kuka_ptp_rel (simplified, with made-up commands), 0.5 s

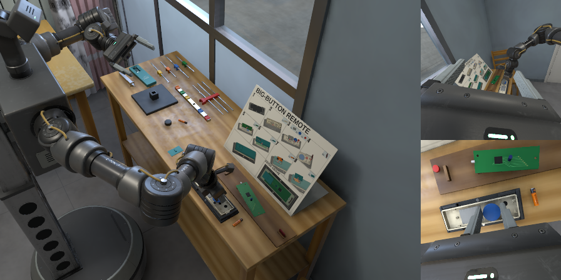R joints 105 74 -124 116 -54 -18 -53, 475 -476 50, 36 0 -93, -1 -100 0, 39. L joints 86 17 -54 136 -51 -37 -83, 404 -104 443, 33 -94 -7, -87 -28 -40, 110. Torso joints 695. Base. Camera 10 -1120 1133, 39 59 -71, 83 -56 0

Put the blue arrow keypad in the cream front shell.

R: PTP_REL {A1 -1.00, A2 -0.23, A3 -0.15, A4 -0.57, A5 1.12, A6 -0.31, A7 -0.54}
R: GRIP(36.1)
L: PTP_REL {A1 -0.05, A2 -0.02, A3 0.00, A4 -0.09, A5 0.03, A6 0.04, A7 -0.10}
